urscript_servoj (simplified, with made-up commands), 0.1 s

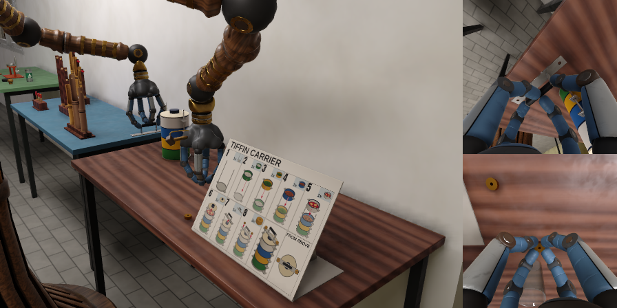R joints 67 79 -132 116 57 -60 34, 473 -333 66, 0 1 -100, 87 49 0, 14, tips 0 -18 178, 17 -1 178, 1 16 178, -17 0 177. L joints 42 61 -95 78 77 -75 -162, 713 170 105, -8 -24 -97, 95 -32 0, 62, tips 0 39 179, 12 -1 166, -1 -43 179, -12 0 166. Torso joints 403. Base. Camera -442 -1136 581, 75 57 -34, 60 -80 0
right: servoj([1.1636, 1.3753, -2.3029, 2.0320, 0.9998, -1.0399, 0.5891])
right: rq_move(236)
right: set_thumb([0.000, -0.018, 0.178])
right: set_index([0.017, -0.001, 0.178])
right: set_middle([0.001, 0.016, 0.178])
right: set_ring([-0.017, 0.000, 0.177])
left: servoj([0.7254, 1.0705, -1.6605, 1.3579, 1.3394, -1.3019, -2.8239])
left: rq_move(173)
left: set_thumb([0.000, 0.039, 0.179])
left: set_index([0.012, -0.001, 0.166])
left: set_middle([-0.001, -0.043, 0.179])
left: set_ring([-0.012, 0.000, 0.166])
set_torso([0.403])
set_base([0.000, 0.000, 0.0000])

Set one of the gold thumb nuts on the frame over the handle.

right: rq_move(255)
right: set_thumb([0.000, 0.002, 0.165])
right: set_index([-0.011, -0.003, 0.159])
right: set_middle([0.003, -0.012, 0.158])
right: set_ring([0.011, 0.002, 0.158])
left: servoj([0.7421, 1.1006, -1.6357, 1.4196, 1.3544, -1.3494, -2.7886])
left: rq_move(193)
left: set_thumb([0.000, 0.016, 0.169])
left: set_index([0.010, -0.001, 0.165])
left: set_middle([0.000, -0.009, 0.163])
left: set_ring([-0.012, 0.000, 0.167])
set_base([0.000, 0.000, 0.0002])
